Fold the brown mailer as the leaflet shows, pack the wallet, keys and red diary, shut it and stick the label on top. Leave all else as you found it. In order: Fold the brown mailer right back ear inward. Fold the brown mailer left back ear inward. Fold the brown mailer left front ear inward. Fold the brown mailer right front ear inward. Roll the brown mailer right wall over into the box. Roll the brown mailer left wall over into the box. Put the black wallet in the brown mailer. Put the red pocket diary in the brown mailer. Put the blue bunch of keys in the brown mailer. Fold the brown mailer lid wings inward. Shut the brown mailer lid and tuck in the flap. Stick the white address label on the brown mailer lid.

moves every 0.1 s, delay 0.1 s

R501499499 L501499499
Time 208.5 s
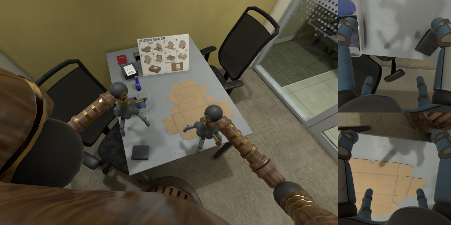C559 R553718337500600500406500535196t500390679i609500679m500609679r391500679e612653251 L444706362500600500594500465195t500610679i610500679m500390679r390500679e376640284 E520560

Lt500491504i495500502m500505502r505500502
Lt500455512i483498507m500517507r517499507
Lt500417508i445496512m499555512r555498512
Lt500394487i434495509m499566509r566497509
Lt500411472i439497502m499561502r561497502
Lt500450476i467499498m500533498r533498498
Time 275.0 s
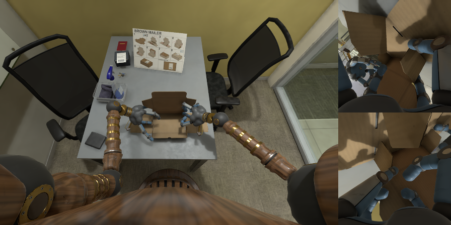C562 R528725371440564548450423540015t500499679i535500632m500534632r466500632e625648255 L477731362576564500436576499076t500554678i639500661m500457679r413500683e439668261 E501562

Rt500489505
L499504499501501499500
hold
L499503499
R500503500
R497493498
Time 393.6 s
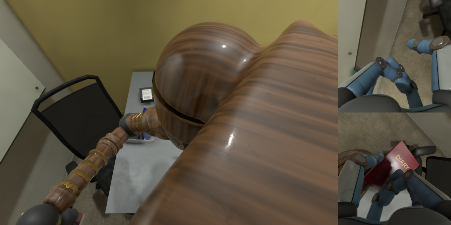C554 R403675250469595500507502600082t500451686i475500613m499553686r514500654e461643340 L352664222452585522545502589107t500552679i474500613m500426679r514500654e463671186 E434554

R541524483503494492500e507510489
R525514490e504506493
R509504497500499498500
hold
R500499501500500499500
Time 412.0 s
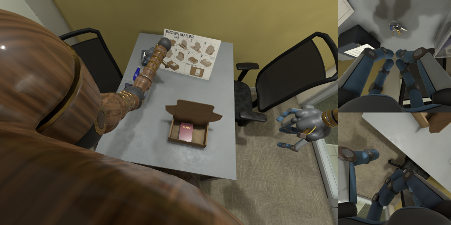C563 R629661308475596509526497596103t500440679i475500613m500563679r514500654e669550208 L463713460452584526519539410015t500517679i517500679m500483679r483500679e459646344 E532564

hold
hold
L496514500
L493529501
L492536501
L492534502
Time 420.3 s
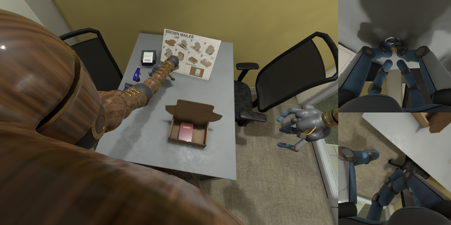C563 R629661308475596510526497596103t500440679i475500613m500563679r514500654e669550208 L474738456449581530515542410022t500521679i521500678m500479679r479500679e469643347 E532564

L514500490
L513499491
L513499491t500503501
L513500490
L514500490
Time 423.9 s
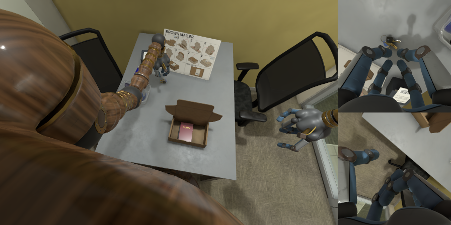C563 R629662308475596509526497596103t500440679i475500613m500563679r514500654e669550208 L487719443500600500458500409022t500521679i522500679m500479679r479500679e456645344 E532564

L481489471
L488493482
L496498494
hold
hold
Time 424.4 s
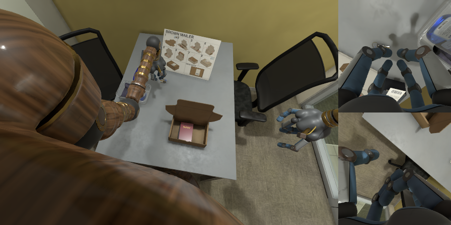C563 R630661308475596510526497596103t500440679i475500613m500563679r514500654e670550209 L481715434500600500458501409022t500521679i522500679m500479679r479500679e453653333 E532564

Lt500501500m500499500r499500500
Lt500513505i516500506m500487504r484500506
Lt500541509i560500508m500458508r443500509
Lt500567504i590500497m500431504r408500496
Lt500564497i595500479m500429496r405500479
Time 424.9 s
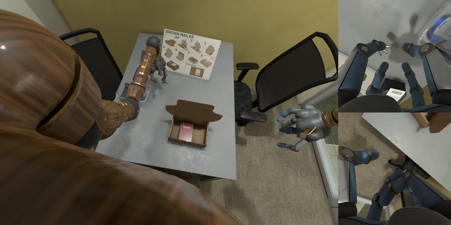C563 R630661308475596510527497596103t500440679i475500613m500563679r514500654e669550208 L481715434500600500458500409077t500550687i558500688m500453686r443500689e453653333 E532564

Lt500547492i561500477m500450492r431500472
Lt500525493i530500483m500475493
Lt500511496i511500492r483500487
Li511500491
Lt500498500i509500492m500502500
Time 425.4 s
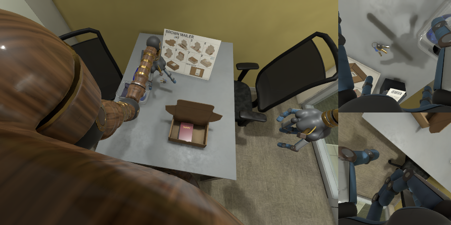C563 R630662308475596510526497596103t500440679i475500613m500563679r514500654e669550208 L481715434500600500458500409195t500611679i638500664m500391679r356500659e453653333 E532564

Lt500491502m500508502r499500499
Lt500470508m500519505
Lt500470508m500519505
Lt500470505m500519504
Lt500481501m500519502
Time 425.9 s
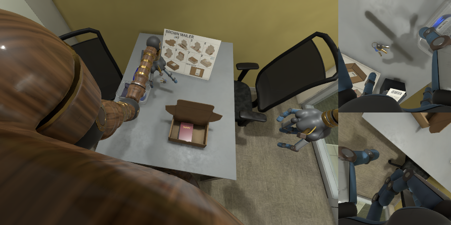C563 R630662308475596510526497596103t500440679i475500613m500563679r514500654e669550208 L481715434500600500458500409152t500581687i646500657m500409684r354500658e453653333 E532564

Lt500487500m500519502
Lt500490499m500519501
Lt500490497m500519499
Lt500489497m500514499
Lt500489495m500510498
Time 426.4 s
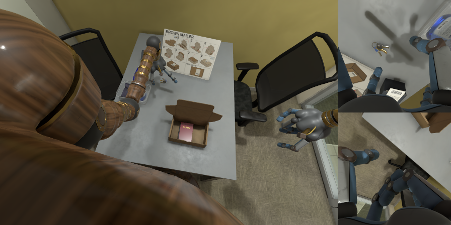C563 R630661308475596510526497596103t500440679i475500613m500563679r514500654e669550208 L481715434500600500458500409100t500558685i646500657m500438685r354500658e453653333 E532564

Lt500489495m500508498
Lt500492496m500506498
Lt500496497m500508496
Lt500494492m500512489
hold
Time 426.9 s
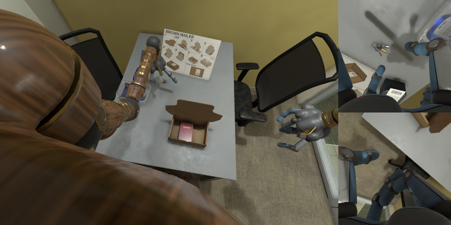C563 R630661308475596510526497596103t500440679i475500613m500563679r514500654e669550208 L481715434500600500458500409073t500545678i646500657m500452681r354500658e453653333 E532564

Lt500496494
Lt500496494m500504493
Lt500496494m500504494
Lt500497497m500501500
Lt500494498i496500503m500509498r503500502
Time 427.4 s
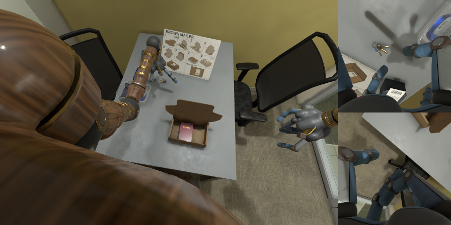C563 R630661308475596510526497596103t500440679i475500613m500563679r514500654e669550208 L481715434500600500458500409054t500536667i646500657m500463668r354500658e453653333 E532564

Lt500501501i500500501m500502497r500500499
Lt500499500m500503498r500500499
Lt500494497i496500503m500511494r504500503
Lt500500499i501500500m500500499r499500500
Lt500496496i497500503m500506494r500500501
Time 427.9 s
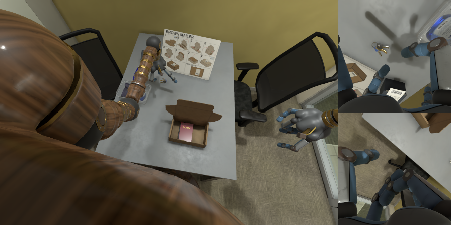C563 R630661308475596510526497596103t500440679i475500613m500563679r514500654e669550208 L481715434500600500458500409039t500531665i643500660m500472664r357500660e453653333 E532564

Lt500505501i503500497m500492502r497500498
hold
hold
Li503500497
Li503500497
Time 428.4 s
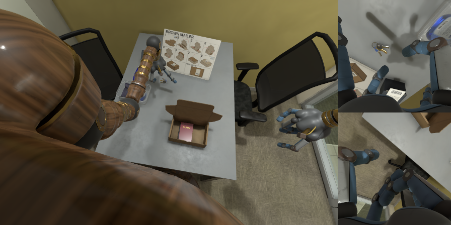C563 R630661308475596510526497596103t500440679i475500613m500563679r514500654e669550208 L481715434500600500458500409051t500536666i641500662m500465665r354500657e453653333 E532564

Li503500497
Li503500497
Li503500497
Li503500497
hold
Li505500496
L503507503500499500500i506500495
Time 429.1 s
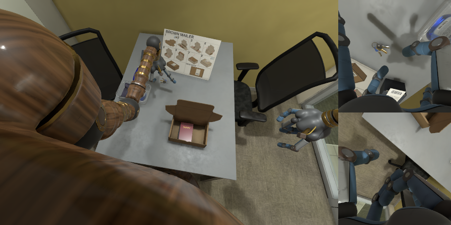C563 R630661308475596510526497596103t500440679i475500613m500563679r514500654e669550208 L481715434500600500458500409051t500536666i637500665m500465666r354500657e453653333 E532564

L508519509500498500500i505500496
L512527512500498500500i505500496
L514528514501497500500i505500496e506488519
L514528514501497500500i505500496
L513527513501497499500
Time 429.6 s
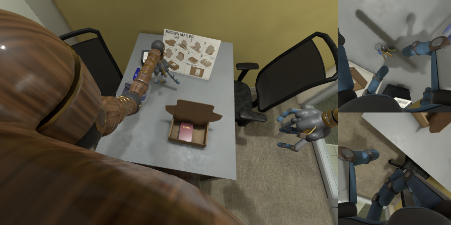C563 R630662308475596510527497596103t500440679i475500613m500563679r514500654e669550208 L487728440499600500462499407051t500536666i644500660m500465666r354500658e455649339 E532564

L512526512501498499500
L511525510501498499500i502500498
L507520507
L503515503
L500511500
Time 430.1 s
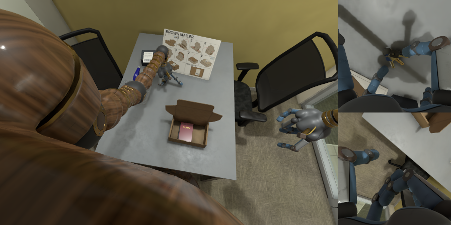C563 R629662308475596510527497596103t500440679i475500613m500563679r514500654e669550208 L493741445500600499465499406051t500536666i644500659m500465666r354500658e461642349 E532564

L499510499
L499507499
L499504499
hold
L499503498m500499501
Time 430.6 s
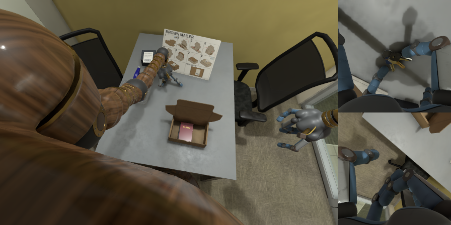C563 R630662308475596510526497596103t500440679i475500613m500563679r514500654e669550209 L493744446500600500465500406050t500535664i644500659m500465665r354500658e463640351 E532564

hold
Li502500498m500499500
Lt500495499m500504498
hold
Lm500504499
